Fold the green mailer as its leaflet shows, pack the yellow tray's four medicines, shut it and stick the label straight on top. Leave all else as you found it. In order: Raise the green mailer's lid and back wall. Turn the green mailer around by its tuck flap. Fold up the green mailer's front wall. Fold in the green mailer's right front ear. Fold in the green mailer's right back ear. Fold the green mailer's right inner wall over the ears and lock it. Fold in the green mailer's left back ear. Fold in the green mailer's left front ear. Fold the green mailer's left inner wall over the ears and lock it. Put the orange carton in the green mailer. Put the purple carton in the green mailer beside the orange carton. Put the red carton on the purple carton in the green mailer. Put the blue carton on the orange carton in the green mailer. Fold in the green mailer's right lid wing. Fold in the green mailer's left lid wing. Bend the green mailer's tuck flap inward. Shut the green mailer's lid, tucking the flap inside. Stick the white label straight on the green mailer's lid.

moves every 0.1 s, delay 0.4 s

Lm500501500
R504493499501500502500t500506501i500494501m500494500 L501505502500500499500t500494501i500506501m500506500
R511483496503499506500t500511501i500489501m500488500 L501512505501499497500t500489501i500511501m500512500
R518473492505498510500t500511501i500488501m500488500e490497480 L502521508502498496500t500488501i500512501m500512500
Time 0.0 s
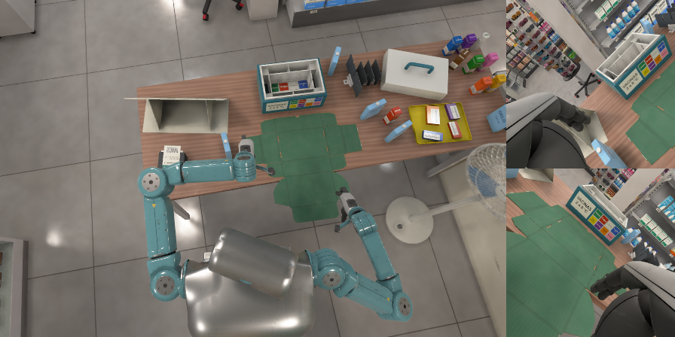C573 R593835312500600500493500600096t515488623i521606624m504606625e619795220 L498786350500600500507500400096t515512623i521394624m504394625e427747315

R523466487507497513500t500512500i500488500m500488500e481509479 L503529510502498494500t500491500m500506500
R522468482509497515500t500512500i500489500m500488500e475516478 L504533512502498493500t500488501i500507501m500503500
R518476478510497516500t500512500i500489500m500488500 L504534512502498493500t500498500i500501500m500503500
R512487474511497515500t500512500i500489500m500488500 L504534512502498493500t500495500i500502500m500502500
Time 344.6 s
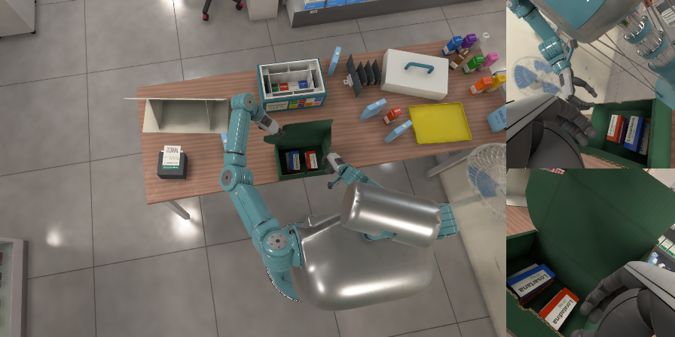C573 R583843357484599505483492598020t515529624i521565625m504564625e658815298 L522811386515597517416503553048t515485624i521422625m504421625e488773325

R500499500500500500500
hold
hold
hold
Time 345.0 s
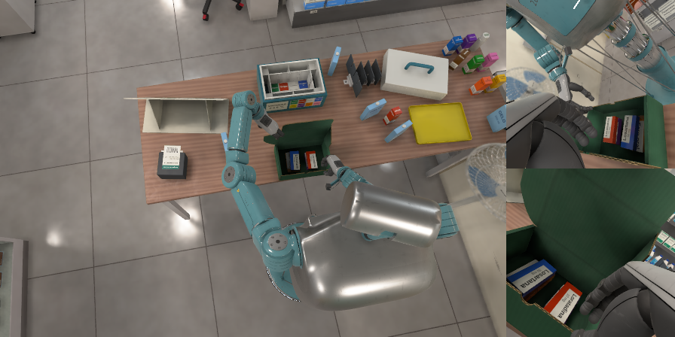C573 R583846356482598505488493599020t515529624i521565625m504564625e658816295 L521812387515597519420501560048t515485624i521422625m504421625e490771326

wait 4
R500504500
R499509500
R497515500e500500500
R496519501
R496521501
R495524501
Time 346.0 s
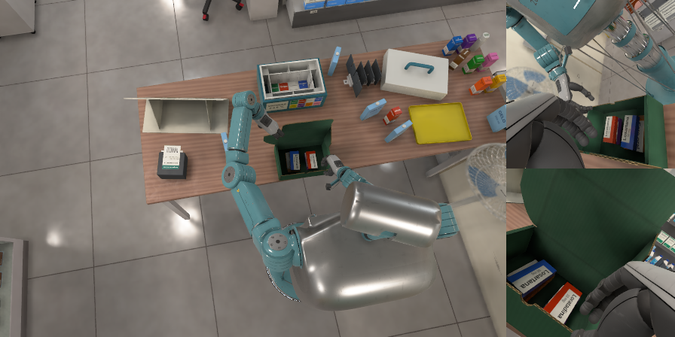C573 R583847356482598505487493599020t515529624i521565625m504564625e658816295 L521812387515597519420501560048t515485624i521422625m504421625e490771326

R495527501
R494527501
R495523501
R496518501
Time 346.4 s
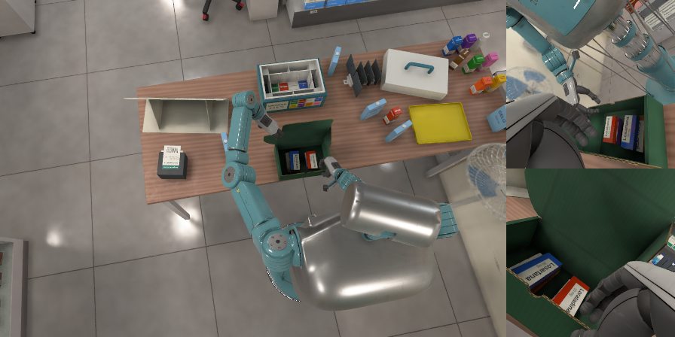C573 R581854357482598505487493599020t515529624i521565625m504564625e657816294 L521812387515597519420501560048t515485624i521422625m504421625e490771326

R499510500
R500503500
hold
hold
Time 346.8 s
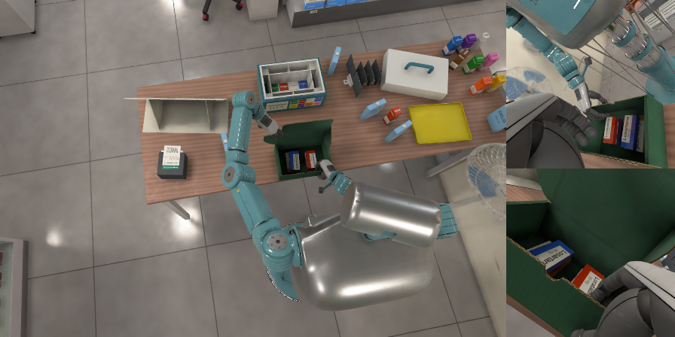C573 R579865357482598505487493599020t515529624i521565625m504564625e654817293 L521812387515597519420501560048t515485624i521422625m504421625e490771326

R500502500t500505500i500495500m500495500
R500504500
R500505500t500505500i500495500m500495500
R500506500i500495500m500495500
R500507500t500499500i500495500m500495500
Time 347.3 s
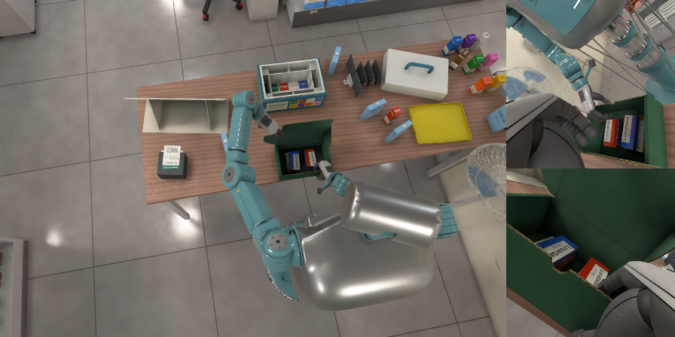C573 R578867357482598505487493599020t515529624i521565625m504564625e653817292 L521812387515597519420501560048t515485624i521422625m504421625e490771326

R500509500i500494500m500495500
R500511499i500494500
R501512497i500495500m500496501
R501512496
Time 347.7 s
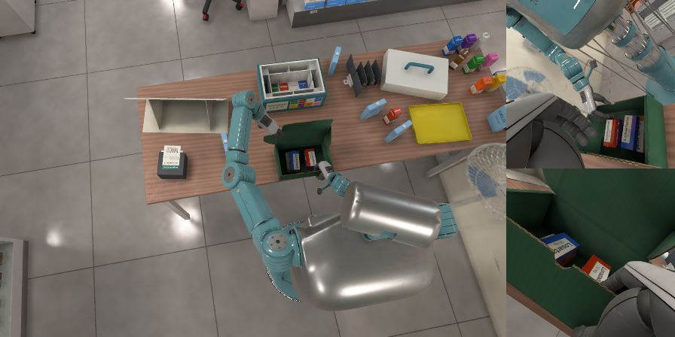C573 R578869357482598505487492599010t515534625i521559626m504558625e653817292 L521812386515597519420501560048t515485624i521422625m504421625e490771326

Rm500497501
Rt500506499i500496499m500501501
Rt501510498i500494498m501500500
Rt501514496i499493497m501499500 L500502501
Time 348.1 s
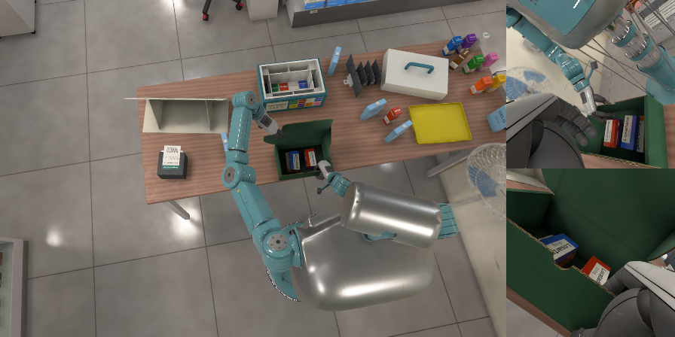C573 R578869358482598507487491599009t515529625i521552626m504554624e652817292 L521812386515597519420501560048t515485624i521422625m504421625e490771326

Rt501514496 L501508501
L501515502
L502521503
L502526503
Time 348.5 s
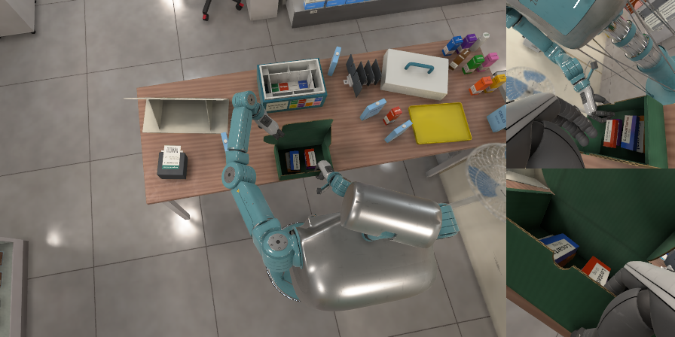C573 R578870358482598507487491599006t515530625i521548625m504554624e652817292 L521812386515597519420501560048t515485624i521422625m504421625e490771326

L503528503
L503527503500499501500
L503519502501493500500
L504510500502486499500
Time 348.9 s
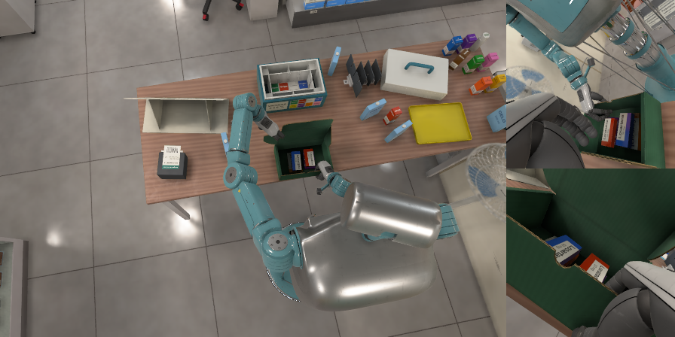C573 R578870358482598506487491599003t515532624i520546624m505554623e652817292 L522818387515597519420501560048t515485624i521422625m504421625e492773327

L502504499503482499500
L502502498503481499500
L503501498502481499500
L504500499502482499500
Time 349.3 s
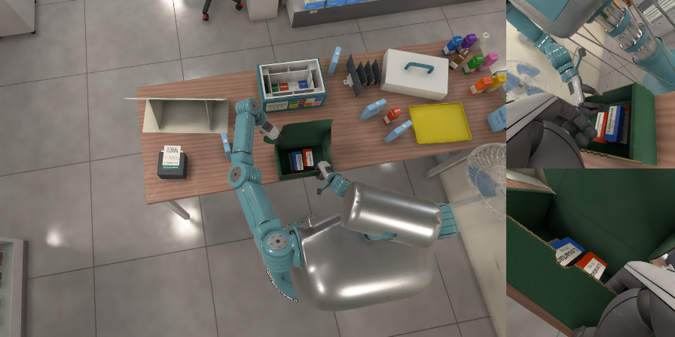C573 R578870358482598506487491599002t515532624i520546624m505553623e652817292 L523828388514597520418500557048t515485624i521422625m504421625e495776326

L504500499502482499500
L504501498502481499500e487511481
L504501497501481499500t501499500e488510481
L504501496500481499500
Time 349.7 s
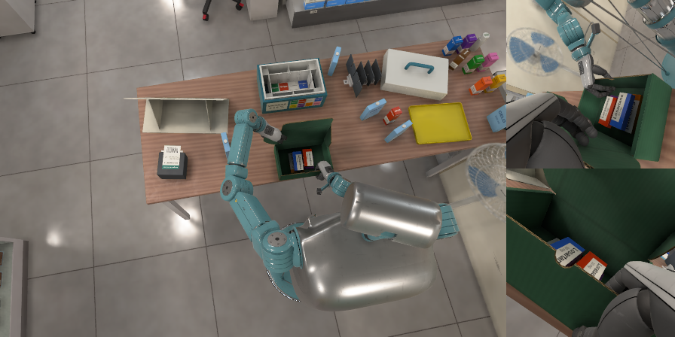C573 R578870358482598506487491599002t515533624i520546624m505553623e652817292 L524829387509596527405500532048t515485624i521422625m504422625e487785317

L504501496500481500500m499500500
L504501496500481500500t502499500
L506501495500481500500
L509501494500482500500t503499500
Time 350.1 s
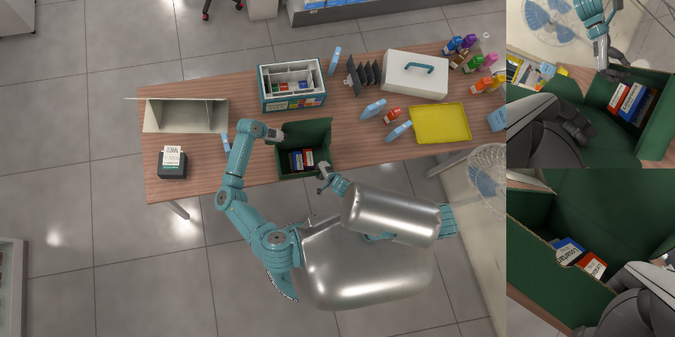C573 R578870358482598506487491599002t515533624i520546624m505553623e652817292 L526829386502595530400500506049t514486624i521422625m505422625e482790309

L514501491500487499500t503499501m499499501
L518501489500492499500t503498501m499498501
L521501490
L523501493500500500500
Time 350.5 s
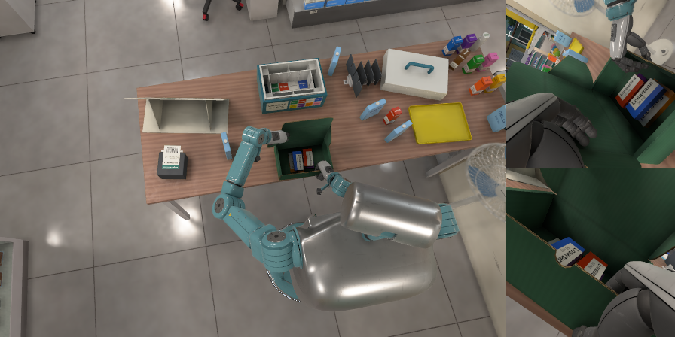C573 R578870358482598506487491599002t515533624i520546624m505553623e652817292 L527829383493595530402500478048t514485624i521422625m505422625e480794303

L523501497500503500500m501500499
L523501500500506500500
L523501503500510500500t500496499
L522501506500513500500
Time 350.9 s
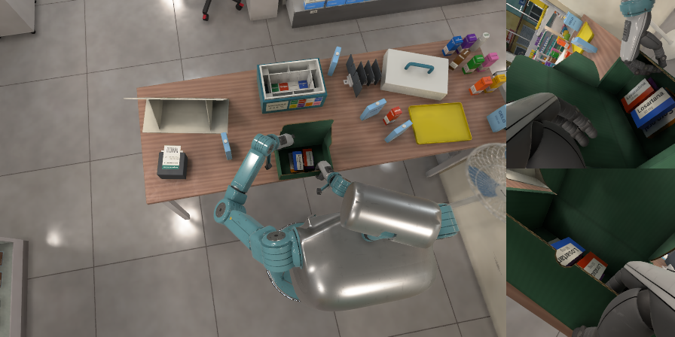C573 R578870358482598506487491599002t515533624i520546624m505553623e652817292 L534829379490595529406500465049t516486625i521422625m503421626e481798299

L519500511500515500500
L516500514501517500500
L510500519500519500500t500495499
L505500522499518500500
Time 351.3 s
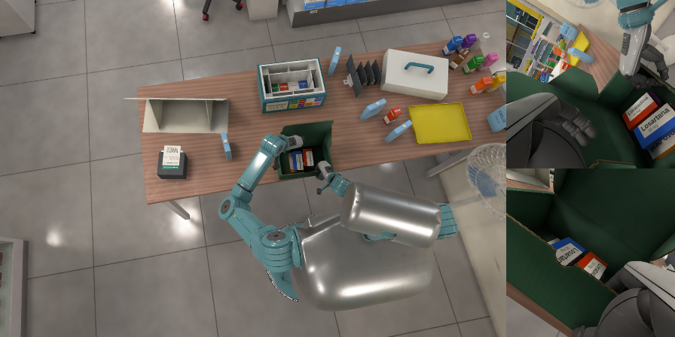C573 R578870358482598506487491599002t515533624i520546624m505553623e652817292 L544830378492595530404500474050t516486625i521422625m504421625e486798302

L502499521500515500500t499496500
L501500516500512500500
L500500510500507500500
L500500504500503500500t498499500
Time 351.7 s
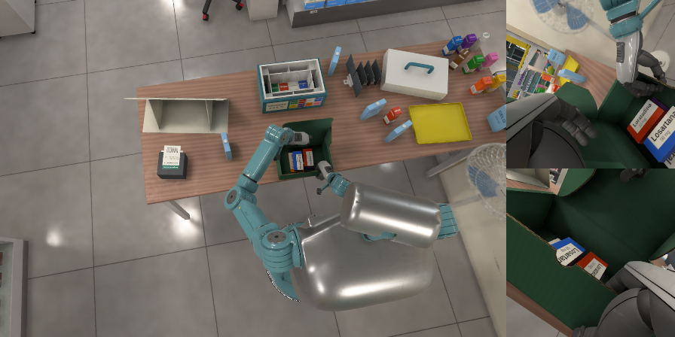C573 R578870358482598506487491599002t515533624i520547624m505553623e652817292 L550830384499595531400500498049t516485624i521422625m504421625e492794311

Lt497500500
hold
Lt497501500
Lt497502500
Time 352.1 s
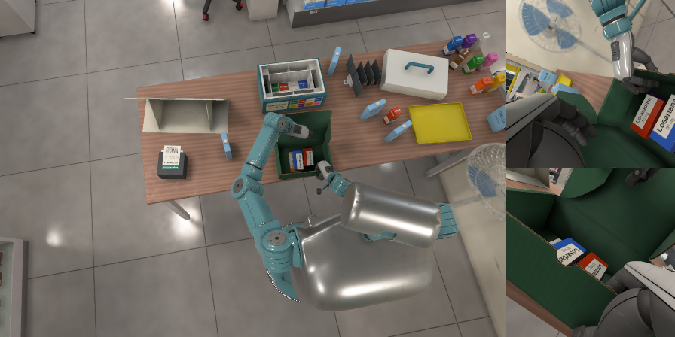C573 R578870358482598506487491599002t515533624i520547624m505553623e652817292 L552829390505595530401500516046t517482624i521422625m504421625e497789319

Lt497502500
Lt497503500
Lt497503500
Lt497503500
Lt497503500
hold
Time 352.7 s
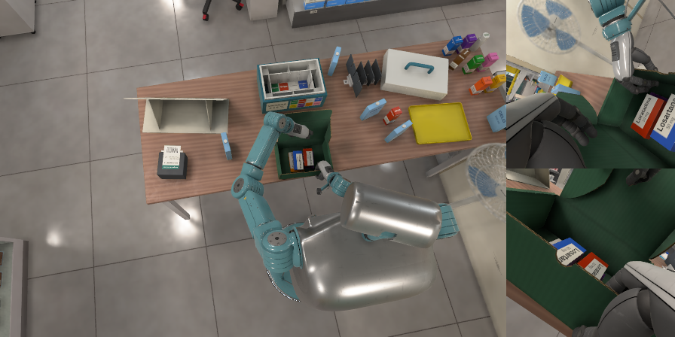C573 R578870358482598506487491599002t515533624i520547624m505553623e652817292 L552829390505595530401500516046t516482624i521422625m504421625e497789319

Lt498503500
hold
hold
hold
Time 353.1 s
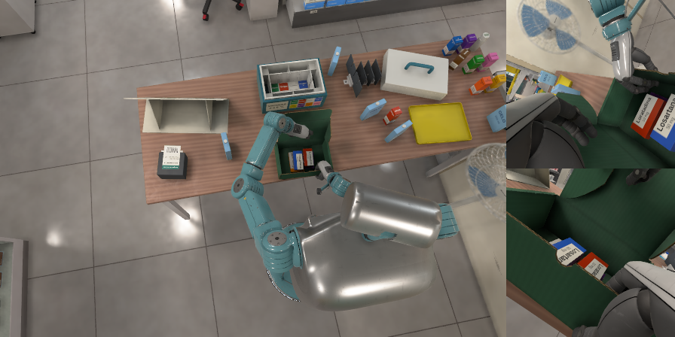C573 R578870358482598506487491599002t515533624i520547624m505553623e652817292 L552829390505595530401500516047t515484624i521422625m504421625e497789319

hold
hold
Lt499503500
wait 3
Lt499501500
hold
Lt500501500
hold
hold
Lt499500500
hold
hold
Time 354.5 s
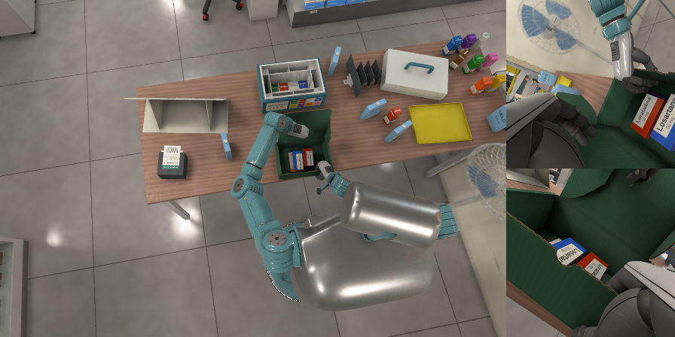C573 R578870358482598506487491599002t515533624i520547624m505553623e652817292 L551829390505595530401500516049t515486624i521422625m504421625e497789319

hold
hold
Lt499499500
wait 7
Lt499499500
hold
hold
Lt499498500
L500501500500499500500
L500501495500495500500
L499501489500491500500
L498501483500487500500
L497501480500483500500
L493501482500481500500t499501500
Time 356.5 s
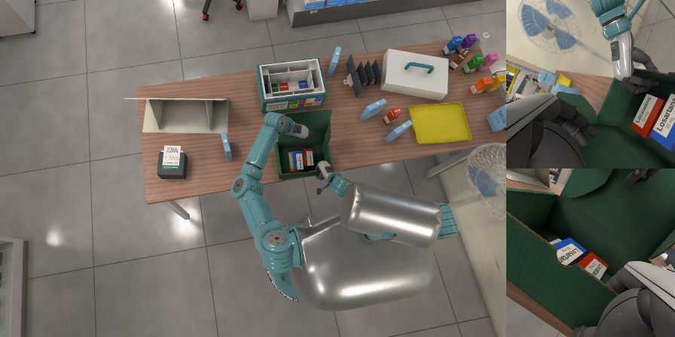C573 R578870358482598506487491599002t515533624i520547624m505553623e652817292 L551829390505595530401500516048t515484624i521422625m504421625e497789319

L488501485500482499500
L483501489500484499500
L480500492500486500500t500501500
L478497494499489500500t501500500
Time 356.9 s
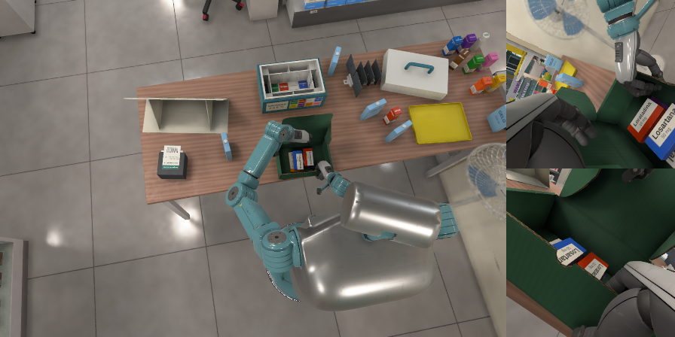C573 R578870358482598506487491599002t515533624i520547624m505553623e652817292 L550829383499595531400500497047t515484624i521422625m504421625e491794311

L476493495499493500500
L476488495499495500500
L480480495500496500500
L490470495
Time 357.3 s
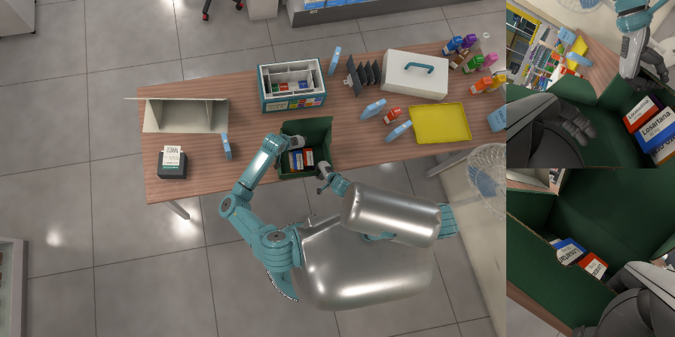C573 R578870358482598506487491599002t515533624i520547624m505553623e652817292 L543829378492595530404500473048t514484624i521422625m504421625e485798302

L500462496
L506464497499500500500
L507471498
L504484499
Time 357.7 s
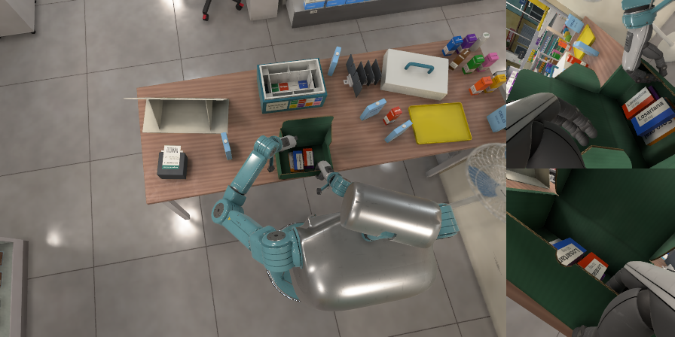C573 R578870358482598506487491599002t515533624i520547624m505553623e652817292 L534824375489595529407500464048t515485624i521422625m504421625e478796298

hold
L501500501
hold
L499501501t500497500i500503500m500502500
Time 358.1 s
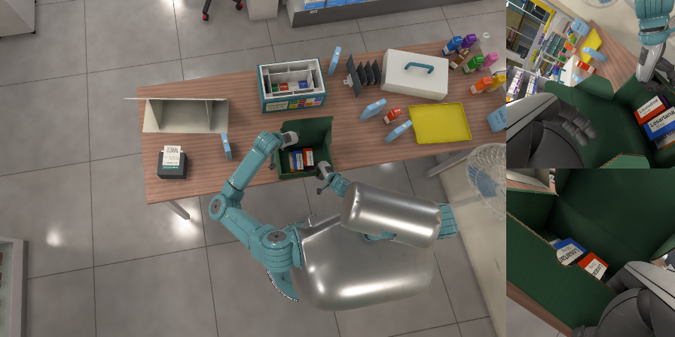C573 R578870358482598506487491599002t515533624i520547624m505553623e652817292 L535809374489595528407500464048t515485624i521422625m504421625e477791303

L493501501498498497500t500495500i500505500m500504500
L486502501497497493500t500495500m500504500
L479502501495495489500t500496500i500505500m500504500
L476500502493493486500t500496500i500504500m500504500
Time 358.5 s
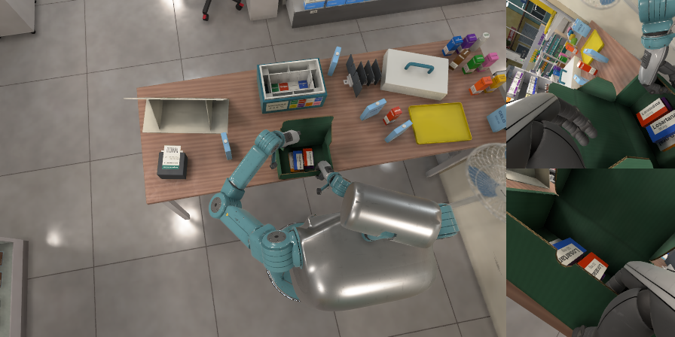C573 R578870358482598506487491599002t515533624i520547624m505553623e652817292 L535808374489595528407500464048t515485624i521422625m504421625e477791304

L476497503492493486500t500496500i500504500m500504500
L479494505492492486500t500499500i500501500m500499500
L483492506492491487500t500491498i500506499m500502500
L486490506492491488500t500499500i500501500
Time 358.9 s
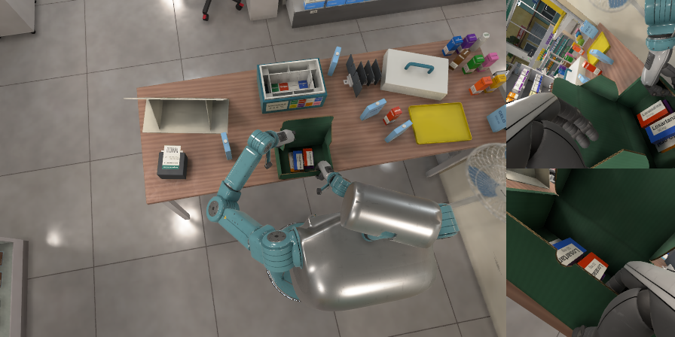C573 R578870358482598506487491599002t515533624i520547624m505553623e652817292 L531808374497597524409507460038t515480624i521427625m504426625e474791300

L490488507492490488500t500494499i500504500
L493486508492489488500t501487497i500508498m500505499
L496486508492489489500t500502500i500498500m500501500e504501505
L498486508492488490500
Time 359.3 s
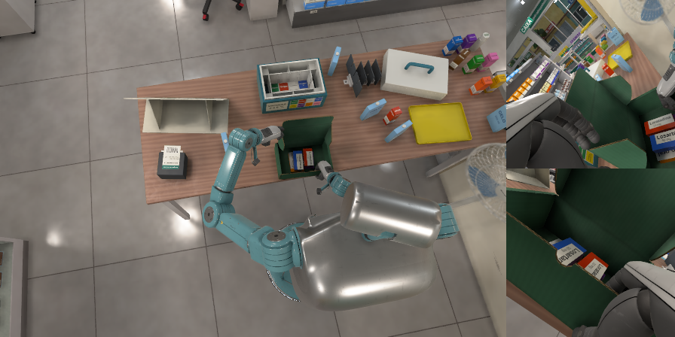C573 R578870358482598506487491599002t515533624i520547624m505553623e652817292 L522806375515598513417520448031t515476624i521431625m504428625e471791297

L501486509492487490500
L504486510492487490500
L507488510493487491500
L509489509494487491500
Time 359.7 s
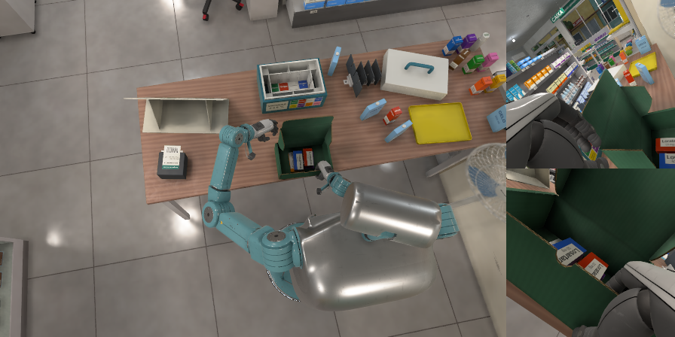C573 R578870358482598506487491599002t515533624i520547624m505553623e652817292 L520800377531595505430526433017t516466622i521437624m504432624e472790298

L511490509494486492500
L512493509494485492500
L515495509494485492500
L516498509494485492500
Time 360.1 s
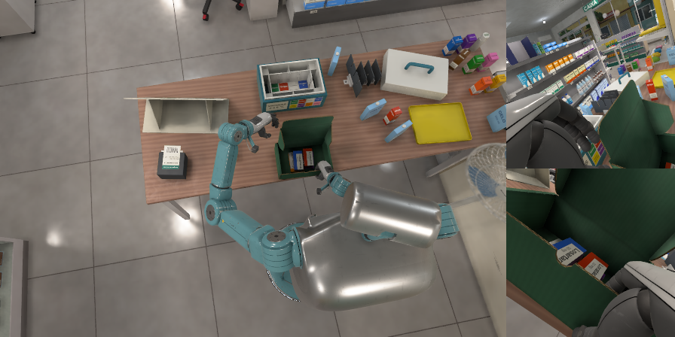C573 R578870358482598506487491599002t515533624i520547624m505553623e652817292 L522794381544590501448526418029t515475624i521431625m504431625e473790300

L518501509495485493500
L518505508496484493500
L520508507496484493500
L520509507496484494500
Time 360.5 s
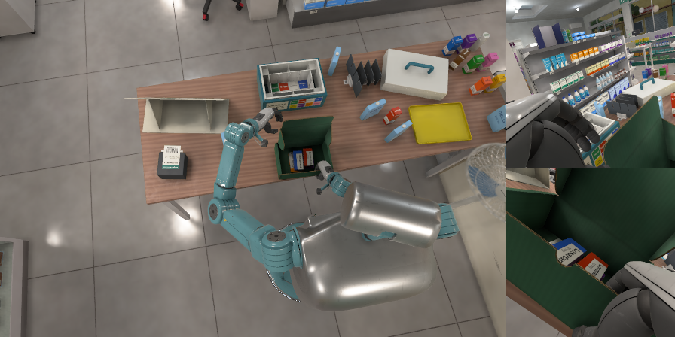C573 R578870358482598506487491599002t515533624i520547624m505553623e652817292 L527790384554584503470523407029t515475624i521431625m504431625e476792301

L517509506497487495500
L514508505498490496500
L510508504
L509509503500498500500
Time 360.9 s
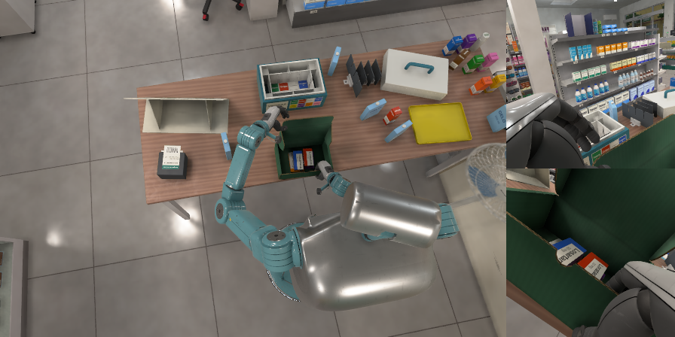C573 R578870358482598506487491599002t515533624i520547624m505553623e652817292 L535791388561579511494518402029t515475624i521431625m504431625e482797301

L509513503
L512515504
L513516505
L512516505
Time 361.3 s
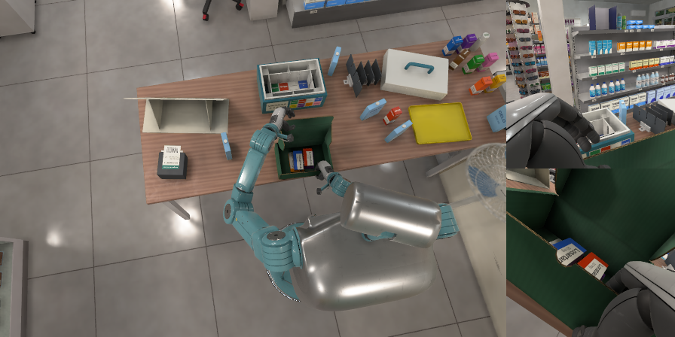C573 R578870358482598506487491599002t515533624i520547624m505553623e652817292 L542794390563576518510515402029t515475624i521431625m504431625e489801301

L510513504
L508510503
hold
hold
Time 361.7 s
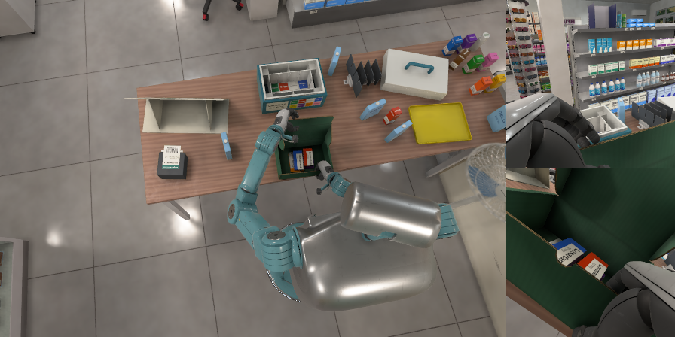C573 R578870358482598506487491599002t515533624i520547624m505553623e652817292 L547800391563576518510515402029t515475624i521431625m504431625e492803300

hold
hold
Lt500499501i500501501m500502501
Lt500497501i500504501m500504501
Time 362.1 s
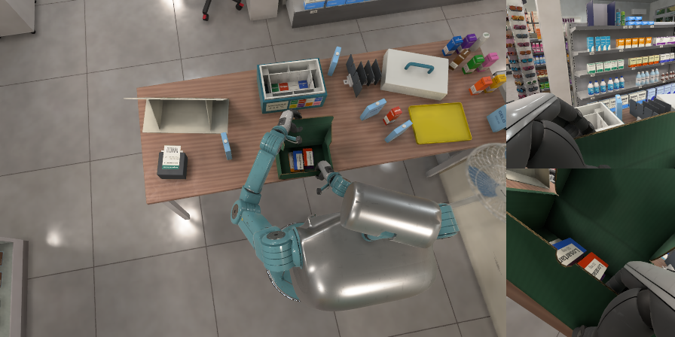C573 R578870358482598506487491599002t515533624i520547624m505553623e652817292 L550804392563576518510515402029t515475624i521431625m504431625e495805300

Lt500496500i500505500m500504500
Lt500494500i500507500m500506500
Lt500495500i500507500m500506500
Lt500496500i500506500
Lt500495500i500507500m500506500
Lt500495500i500507500m500506500
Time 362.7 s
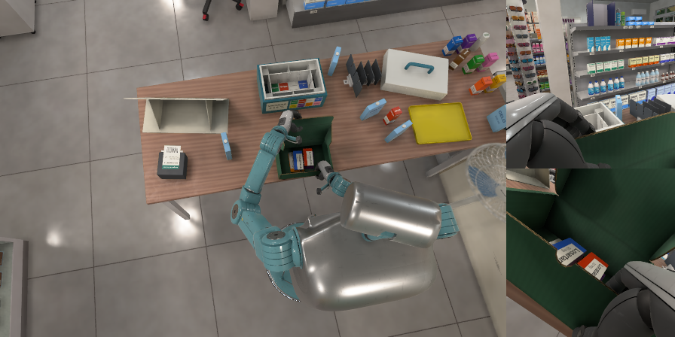C573 R578870358482598506487491599002t515533624i520547624m505553623e652817292 L550804392563576518510515402024t515473625i521434626m504434626e495805300

Lt500495500i500507500m500506500
Lt500495500i500506499m500506500
Lt500495500
Lt500496498i500506498m500502499
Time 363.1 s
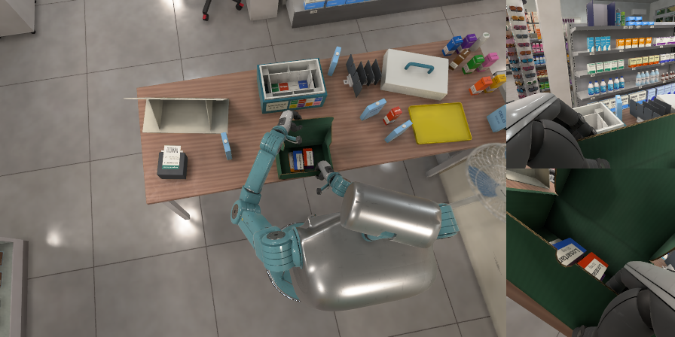C573 R578870358482598506487491599002t515533624i520547624m505553623e652817292 L550804392563576518510515402011t515467625i521442626m505441626e495805300

Lt501486494i499511495m500503497
Lt502477490i498517493m500506496
Lt503474489i498518492m500507496
hold
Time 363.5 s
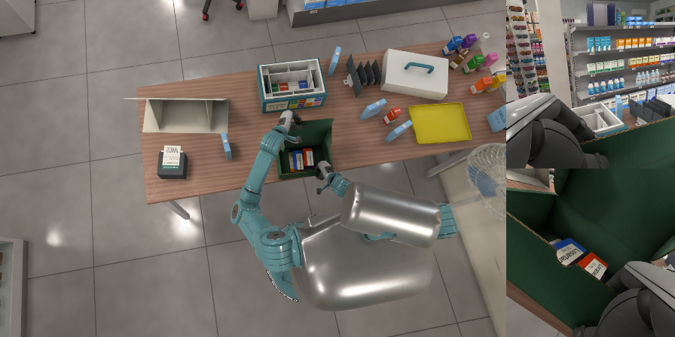C573 R578870358482598506487491599002t515533624i520547624m505553623e652817292 L550804392563576518510515402000t515463625i521447626m505448626e495805300

Li498519491
Lt503476489
hold
hold
L500501498504500500500
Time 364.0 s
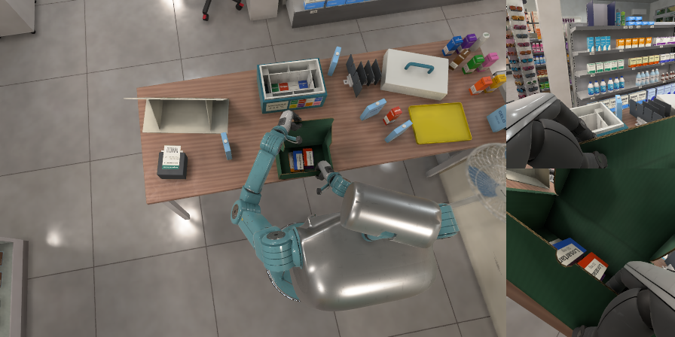C573 R578870358482598506487491599002t515533624i520547624m505553623e652817292 L550804392563576518510515402000t515461624i521449626m504449625e495805300

L501501495509500501500
L501502493513500502500
L501503491516500502500
L501503490518500502500
L501504491519500502500
L501504493519501502500
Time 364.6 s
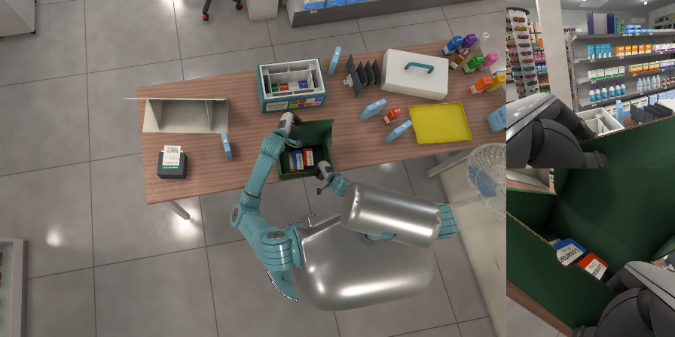C573 R578870358482598506487491599002t515533624i520547624m505553623e652817292 L550804391562575525511523403000t516461624i521448626m504449624e495806297

L501505495518501502500
L501506497518500502500
L501508499519500502500t500476489i498521490m501504497
L500510501519500503500
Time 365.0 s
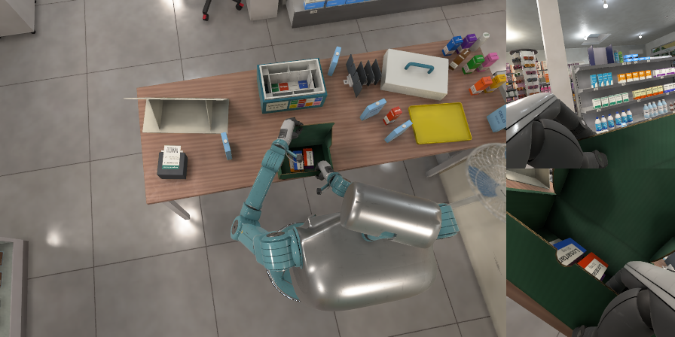C573 R578870358482598506487491599002t515533624i520547624m505553623e652817292 L550805387560567544510548413000t516460624i521448626m504449624e495811286

L500513503518499503500
L500517505518499502500
L500521507518500502500
L499526508517500503500t500478491i499522490m500506498
